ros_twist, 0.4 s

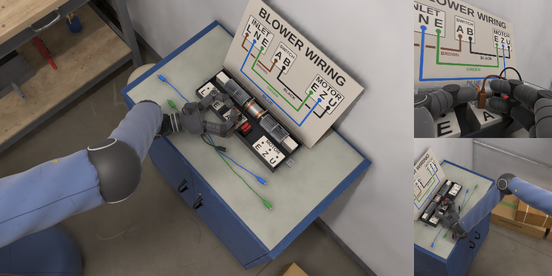R 999 -470 63, 79 -61 4, -62 -78 7, 19, tips 0 -22 159, 15 20 160, -15 20 160. Base. Camera 536 -736 1184, 28 23 -93, 64 -77 0

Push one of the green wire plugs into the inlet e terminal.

twist: {linear: {x: -0.004, y: 0.004, z: 0.002}, angular: {x: 0.00, y: 0.00, z: 0.00}}
gripper: {position: 0.021}
thumb: {thumb_x: 0.000, thumb_y: 0.000, thumb_z: 0.000}
index: {index_x: 0.000, index_y: 0.000, index_z: 0.000}
middle: {middle_x: 0.000, middle_y: 0.000, middle_z: 0.000}
cmd_vel: {linear: {x: 0.000, y: 0.000}, angular: {z: 0.000}}
